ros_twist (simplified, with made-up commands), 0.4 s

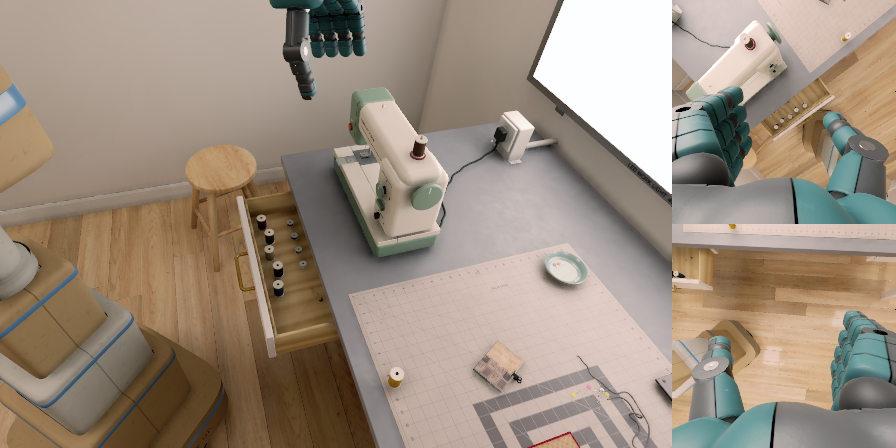R 655 -254 1107, 20 34 -92, 76 -65 -8, 156, tips 0 -96 181, 43 93 184, 14 93 184, -14 93 184, -43 93 184. L 447 491 1265, 25 8 -97, 12 -99 -5, 115, tips 0 74 181, 43 -67 184, 14 -67 184, -14 -67 184, -43 -67 184. Camera 793 -141 1631, -29 61 -74, 88 47 4

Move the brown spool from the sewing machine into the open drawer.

right_twist: {linear: {x: 0.001, y: 0.001, z: 0.000}, angular: {x: 0.00, y: 0.00, z: 0.00}}
right_gripper: {position: 0.156}
right_thumb: {thumb_x: 0.000, thumb_y: 0.000, thumb_z: 0.000}
right_index: {index_x: 0.000, index_y: 0.000, index_z: 0.000}
right_middle: {middle_x: 0.000, middle_y: 0.000, middle_z: 0.000}
right_ring: {ring_x: 0.000, ring_y: 0.000, ring_z: 0.000}
right_little: {little_x: 0.000, little_y: 0.000, little_z: 0.000}
left_twist: {linear: {x: 0.174, y: 0.122, z: -0.113}, angular: {x: 0.14, y: -0.44, z: 0.25}}
left_gripper: {position: 0.084}
left_thumb: {thumb_x: 0.000, thumb_y: -0.025, thumb_z: 0.000}
left_index: {index_x: 0.000, index_y: 0.032, index_z: 0.000}
left_middle: {middle_x: 0.000, middle_y: 0.032, middle_z: 0.000}
left_ring: {ring_x: 0.000, ring_y: 0.032, ring_z: 0.000}
left_little: {little_x: 0.000, little_y: 0.032, little_z: 0.000}
